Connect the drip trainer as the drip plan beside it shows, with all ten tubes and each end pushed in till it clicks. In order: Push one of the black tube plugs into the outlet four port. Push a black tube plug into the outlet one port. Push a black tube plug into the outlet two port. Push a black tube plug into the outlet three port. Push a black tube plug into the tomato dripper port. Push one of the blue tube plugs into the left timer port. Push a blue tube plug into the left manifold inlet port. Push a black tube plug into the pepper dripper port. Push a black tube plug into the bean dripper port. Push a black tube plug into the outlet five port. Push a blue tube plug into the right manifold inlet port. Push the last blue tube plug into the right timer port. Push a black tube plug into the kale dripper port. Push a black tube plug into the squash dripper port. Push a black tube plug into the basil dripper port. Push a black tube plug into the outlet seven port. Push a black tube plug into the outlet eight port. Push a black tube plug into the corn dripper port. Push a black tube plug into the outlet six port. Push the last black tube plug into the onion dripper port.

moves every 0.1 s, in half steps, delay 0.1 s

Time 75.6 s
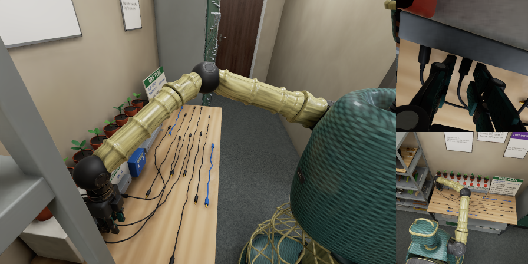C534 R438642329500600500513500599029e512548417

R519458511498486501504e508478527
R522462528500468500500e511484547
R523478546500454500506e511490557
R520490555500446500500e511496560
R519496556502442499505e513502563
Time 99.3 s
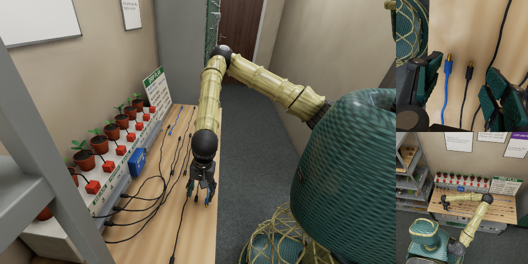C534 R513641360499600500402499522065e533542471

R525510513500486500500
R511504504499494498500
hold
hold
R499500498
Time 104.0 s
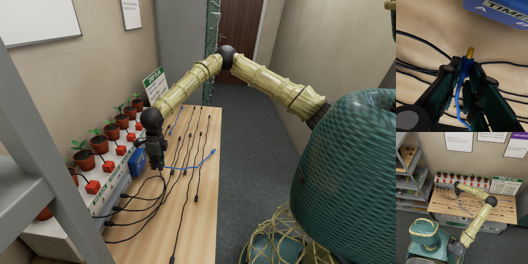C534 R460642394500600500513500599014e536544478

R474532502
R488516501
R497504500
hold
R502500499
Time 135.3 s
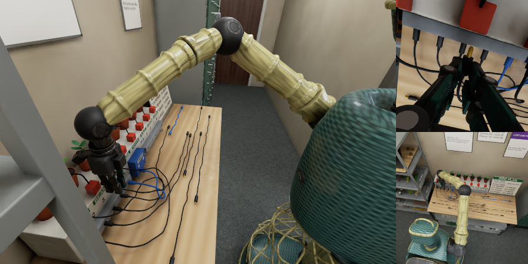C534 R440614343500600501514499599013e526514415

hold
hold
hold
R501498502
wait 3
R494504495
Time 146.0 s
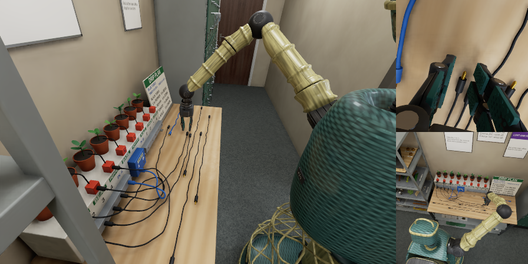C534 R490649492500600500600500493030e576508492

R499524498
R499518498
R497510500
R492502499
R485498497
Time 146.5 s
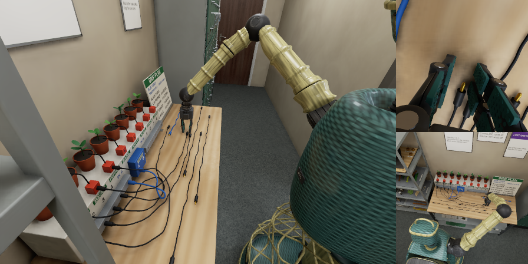C534 R489654493500600500600500493030e574510493

R482498494
R491500485
R499500476
R503498468
R502498463
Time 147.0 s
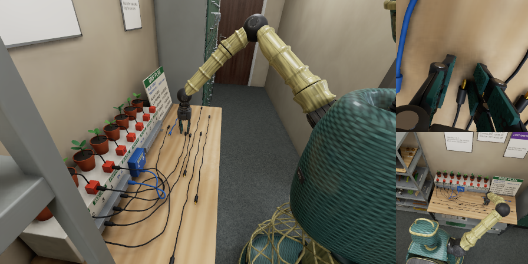C534 R487654490500600501600500493030e571510490

R501500462e493494488
R500500464e493496491
R500500474e493494491
R498498481e494496492
Re498500497
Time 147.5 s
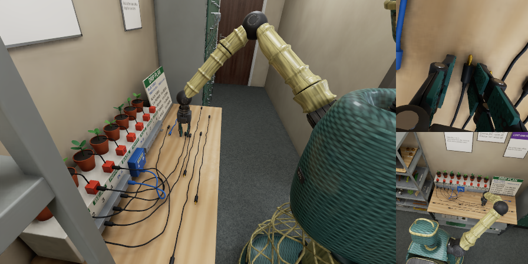C534 R487654481500600501600500493030e568508486

hold
hold
R500500497
hold
hold
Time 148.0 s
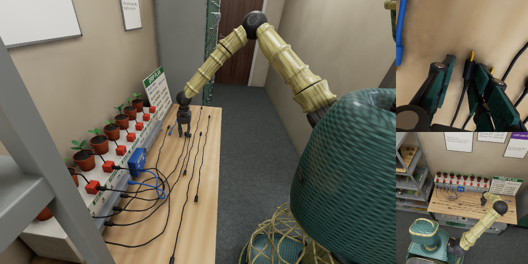C534 R486654480500600501600500493030e568508486

hold
R503498498500494500493
R506498495500488500500
R509498495500486500500
R509498495500488500500
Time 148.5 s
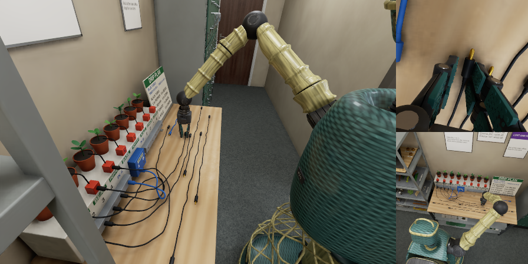C534 R487654479500600501600500499023e569508486

hold
hold
R499500498500500500477
hold
hold
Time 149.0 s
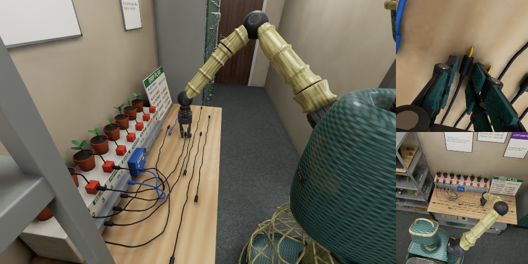C534 R488654479500600500600500503017e569508487

R500498500
hold
hold
hold
R502478499
R502452496500498500500
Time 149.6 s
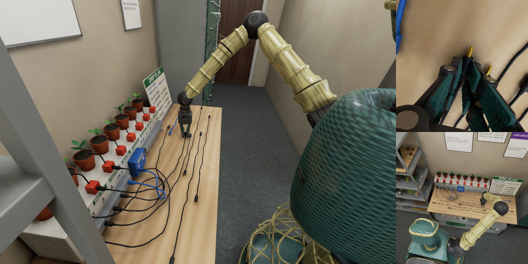C534 R488654479500600500600500503013e569508487

R497424487500488500500e537470502
R490416475500474500500e539474505
R481438462500458500500e521490504
R476470453499444498500e496508505
R472490448500438497500e484518505
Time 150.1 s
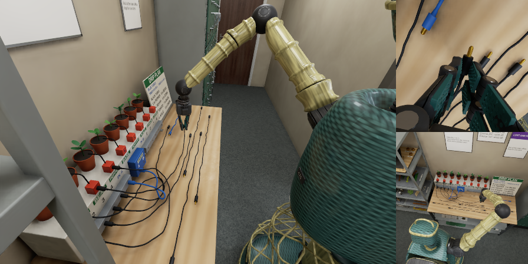C534 R485637472500600500596500527013e577501487

R471494446500438500500e481522505
R473492445500438500500e481522505
R474492447500438500500
R472494448498438501500
R474496447498438501500
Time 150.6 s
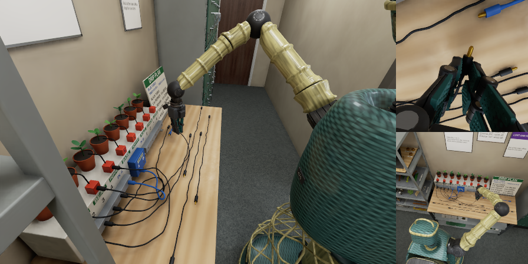C534 R477635457501600501560499580013e570508487

R471494446498438501500e474522500
R468498449500442500500e469528499
R455514462500454500500
R446530476500466500500
R450532491498482501500
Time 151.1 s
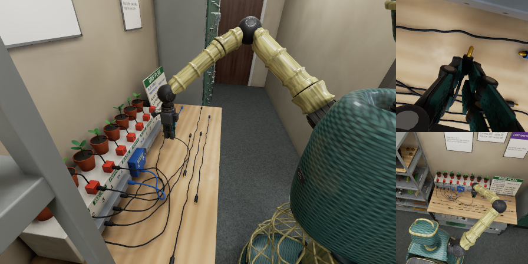C534 R466637446501600501516499599013e559515485

R466524499
R484512502
hold
hold
hold
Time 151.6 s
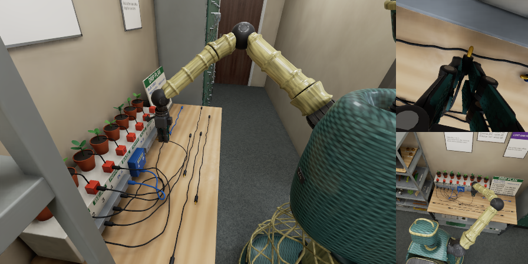C534 R461641446500600500513500599013e556519484

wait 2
R494502495
R485504491
R482504494
R485502497
R484500499e492510499
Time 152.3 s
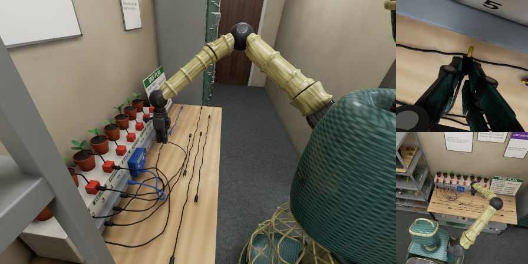C534 R458642445500600500514500599013e553520482

R484500499e492510499
R483500501e490510497
R478500502
R477498503
R477498503
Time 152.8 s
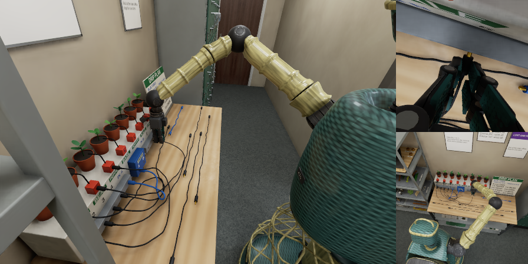C534 R454642445501600500514500599013e550523481

R478500502
R488500501
R497500500
R504500499501500504500
R507498499
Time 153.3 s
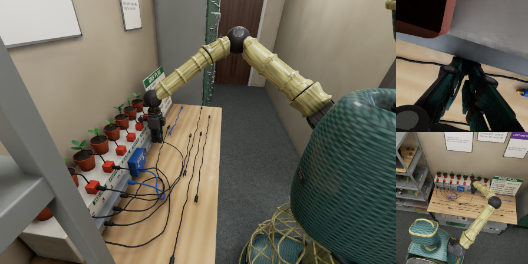C534 R453642445501600500514500599013e550522481

hold
hold
R505498496500500500515
hold
hold
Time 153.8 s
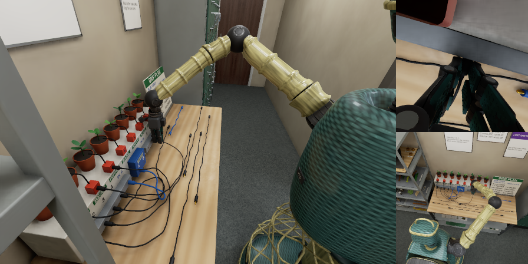C534 R453642445500600500514500599026e550522481

hold
R504490502499498498500
R512470503500496500500
R519462511502484499505e528486519
R522472526503466500500e530500532
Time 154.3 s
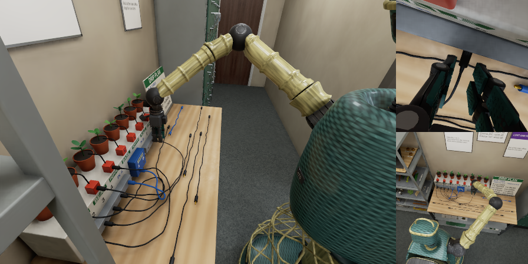C534 R456637446500600501508499600028e554519483

R519490541503452500511e531510539
R518502549504444499500e529518541
R516508551504440499505e526524540
R514510550504440502500e529524541
R514510550504440502506e529524541
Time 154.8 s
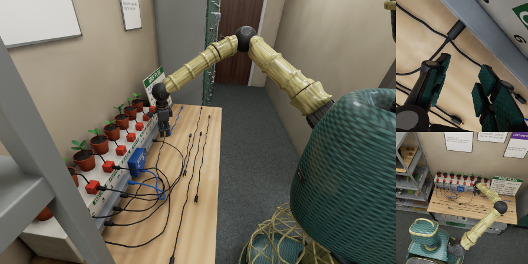C534 R461637459498600504457496590044e562524494

R514510550504440502500e532524541
R514510550504440502505e535526541
R515510549502440503500
R515512549502440503505
R515512552502440503500
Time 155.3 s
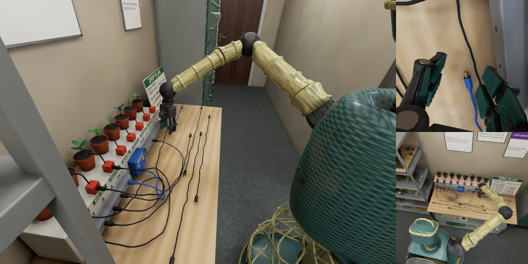C534 R464639472494600504418493557059e570530503

R512510549502444503504e539530538
R513508543501450504500e538532536
R503506533501460504500e523524523
R488502520501476502500e501514507
R482500509500490500500
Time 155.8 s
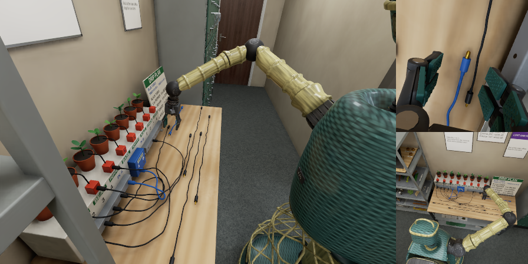C534 R466642484490599501402490514065e579538512

R488500501
R497500500501500502500
R502498499
hold
R500506500499500496460
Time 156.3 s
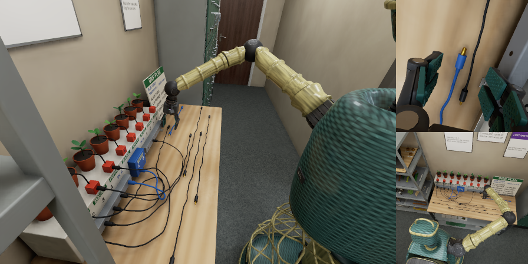C534 R465642484489599502401489513065e578538512

R499520506498500491460
R499532511499500488460
R500538513500502487500
R502536509500500490500
R500528503499500496500
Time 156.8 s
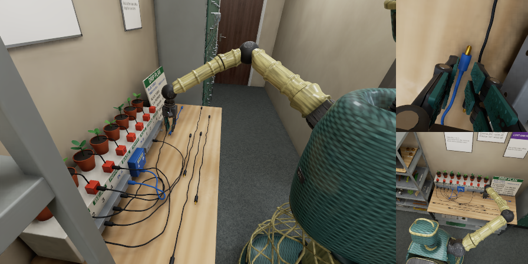C534 R464650487499600501401498513022e573541510

R500522500
R500516500
R500512500502500499500
Re498508501
R502500499500500500500
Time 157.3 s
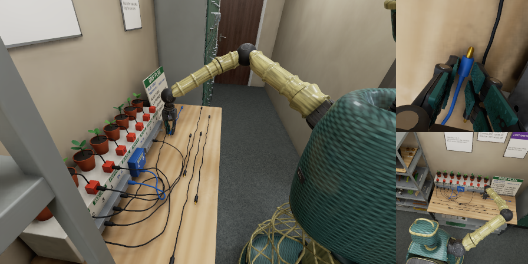C534 R464655487500600501401500513022e570544509

hold
hold
R499500498500500500478
hold
hold
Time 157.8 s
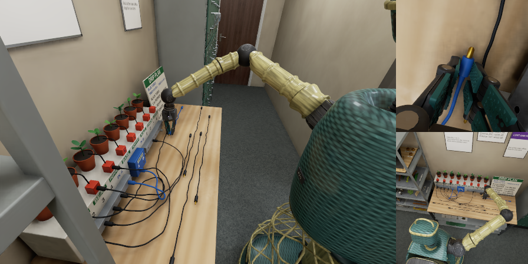C534 R464655487500600500401500513015e570544509

hold
R500498497
hold
hold
hold
R509478498
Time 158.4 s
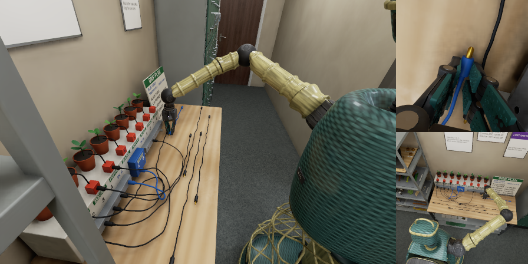C534 R464655487500600500401500513015e570544509

R518454496
R528426491500504500500
R532412480500512500500e542460508
R524424456500530497500e525458496
R514450433500550497500e497458480
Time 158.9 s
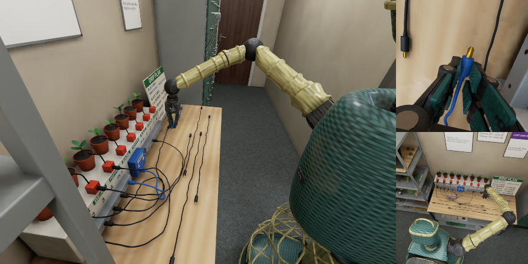C534 R470639484499600500402499520015e578537511

R503478419500560497500e478460469
R498492416500562500500e468464462
R496498420500562500500e464466460
R494498421500564500500e464466457
R496498420499564498500
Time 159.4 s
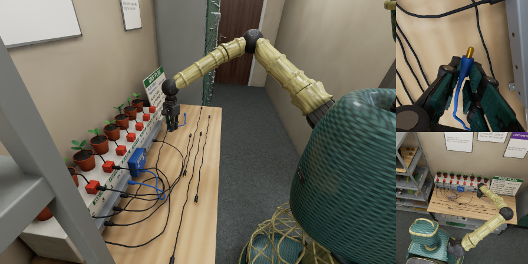C534 R470634460500600501433499574015e571525501

R495498418500562500500
R495498418498562501500
R496500420498564501500e464468447
R494500421500562500500e464470444
R490502425500560500500
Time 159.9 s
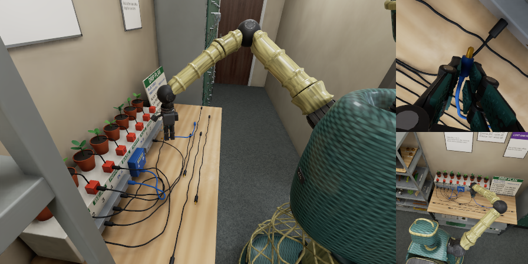C534 R468634439500600501486499599015e560515485

R473518440500548500500
R457532460498534501500
R458536485497518500500
R467526500
R484512502
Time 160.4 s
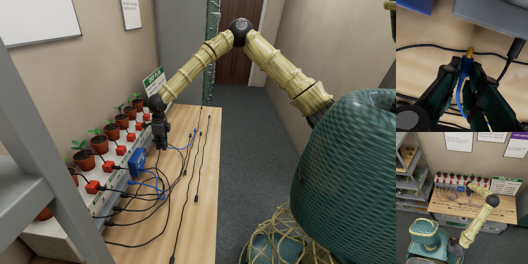C534 R459641430501600500513500599015e549516474

R497502500501500502500e497506502
hold
hold
R500500500
hold
R495500496
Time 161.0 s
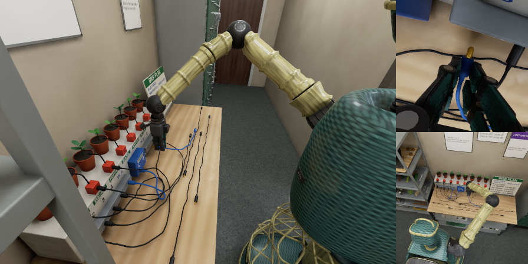C534 R459642430500600500513500599015e548517474

R488502494
R484504492
R484504495
R485502497
R484500499
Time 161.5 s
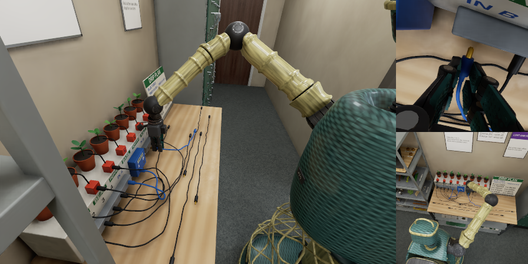C534 R456642429500600500513499599015e546518472

R483500501
R481500502
R477500503
R474500502
R477500503
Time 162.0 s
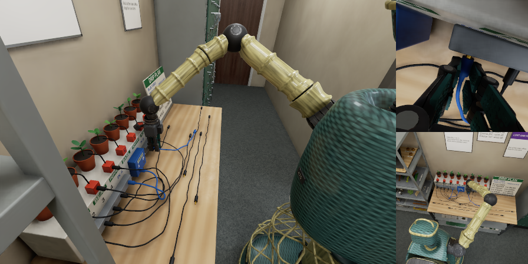C534 R451642429501600500513500599015e543521471

hold
R490502500
R500502500e506498508
R504502499
R504500499
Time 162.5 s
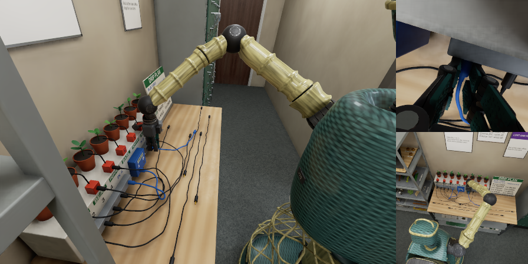C534 R450642429500600501513499599015e543520471

hold
hold
R503500498500500500514
hold
hold
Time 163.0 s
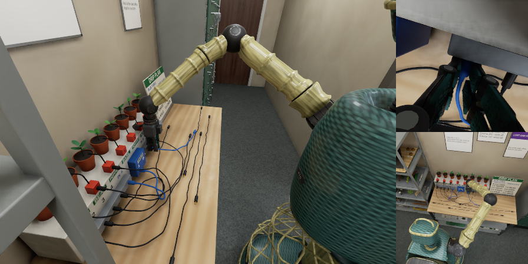C534 R451642429500600500513500599018e544520471

hold
hold
R508484501500502500500
R518464504500504500505
R536456523500520500500
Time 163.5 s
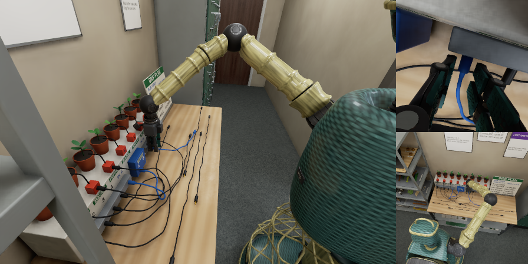C534 R453639429500600500515500599029e546518472

R554464547500540500510e555460528
R563480565499556498500e561462536
R566494575499564498506e560464532
R565500577500566500500e558464526
R566502575502564499505e557466521
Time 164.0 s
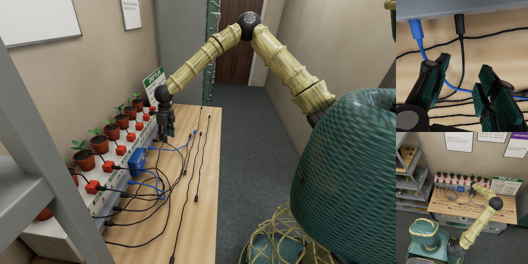C534 R469635447499600500561501579045e562507480

R566500578500566497500e555466518
R566502578500566497506e555468515
R566502578502566499500e553468512
R566500578502566499505e552468508
R565500577500564500500e549470505
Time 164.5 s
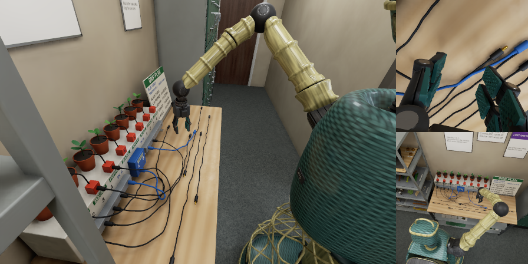C534 R487635468500600500596500528062e577498484

R565502577502564499504e546472504
R561508572502560499500
R555516564502554499500
R538528542500536497500
R515532519502516499500
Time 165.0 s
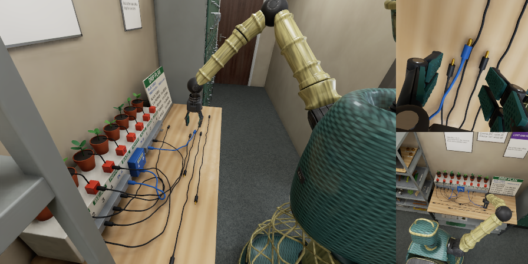C534 R503639485500600500597500478066e586494485

R502526506502504499500
R500510500
hold
hold
R499510506500494500460e503512513
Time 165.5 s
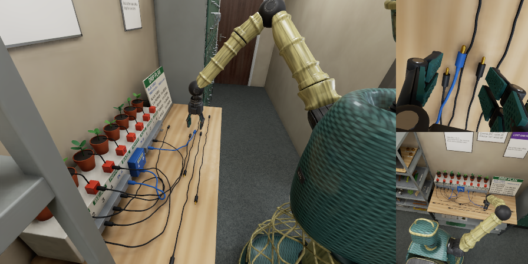C534 R503642486500600500597500476066e584495485

R498522517500488500460e500522523
R500528523500484500460e497526525
R499526521500484500500e497524522
R500528510e491522515
R500528503
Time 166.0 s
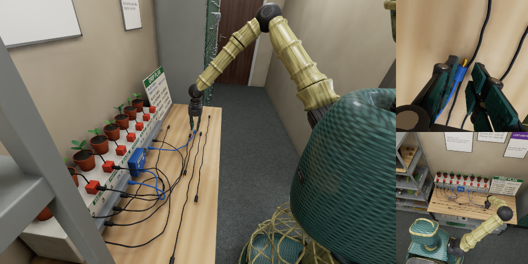C534 R503649491501600500599499487024e583501490

R499524498
R500520497
R504510499
R507502499
R510498497
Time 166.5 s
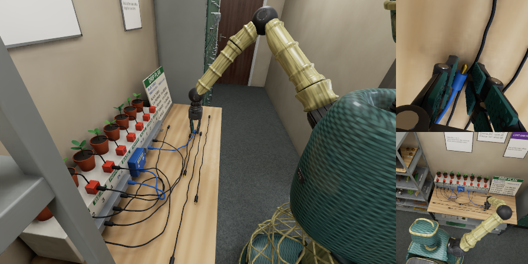C534 R504654491500600500599500487024e580503490

R514498492
R508498484
R502498476
R498500474e493496491
R497500477
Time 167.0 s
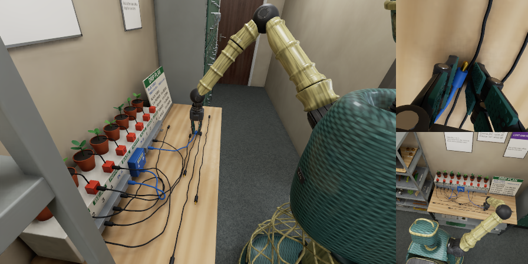C534 R505653487500600500599500487024e580501488

R498500484
R497498490
hold
hold
hold
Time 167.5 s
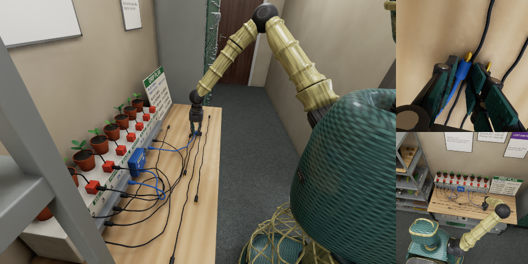C534 R504653484500600500599500487024e578501487

hold
R497500492500504500500
R495500486500508500477
R497500490
R499500496501502502500
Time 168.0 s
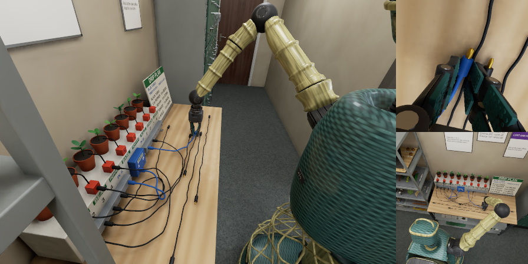C534 R504654483500600500599500483015e577500485

hold
hold
hold
R500476500
R499450496500498500500e532478503
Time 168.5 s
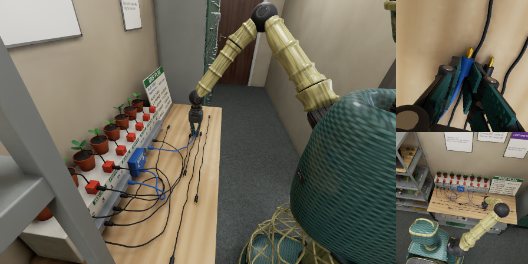C534 R504652483500600501599500483015e578499484

R490426477500488500500e540472499
R481418456499474498500e532472493
R465440426500456497500e503486488
R452470403502442499500e472504484
R448492394500436500500e455514482
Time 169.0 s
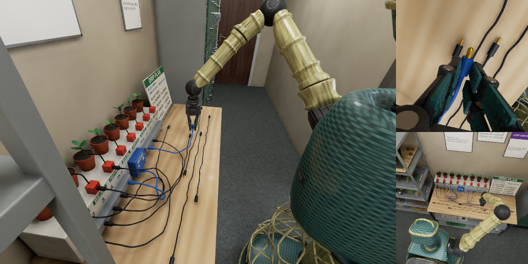C534 R496636468500600501599500514015e581494482

R449494392497434500500e452518484
R451494391498434501500e449522484
R450494390498436501500e447524481
R448496391498436501500e444526477
R448496391497434500500e442528474
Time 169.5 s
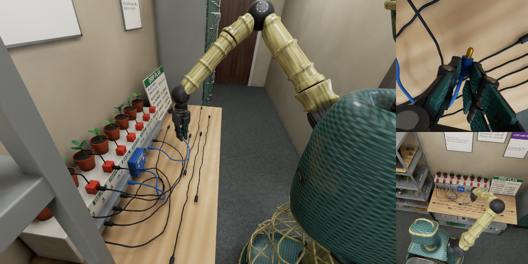C534 R482635438500600501573499569015e566499475

R449496392498434501500e441530470
R448496394498436501500e441530467
R446502398498440501500e437536465
R443512410498446501500e436540463
R445532442498462501500e441546470
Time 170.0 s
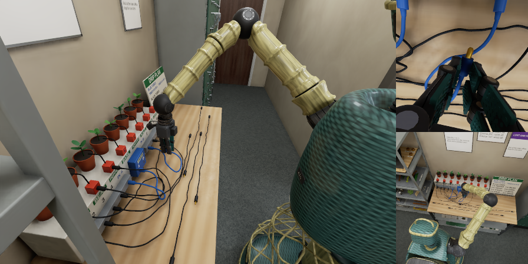C534 R469634413500600501527499596015e552506467

R448546472498480501500e448548479
R459544493498492501500e463542488
R471532502e477528493
R487516503
R496504501
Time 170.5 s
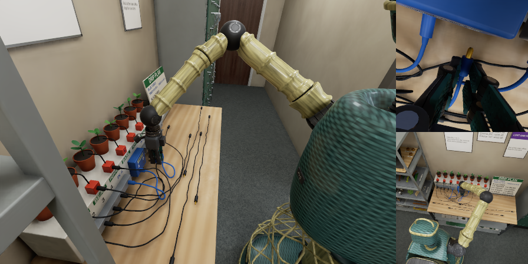C534 R458644408501600500513500599015e540517462

hold
hold
hold
hold
hold
R494502495
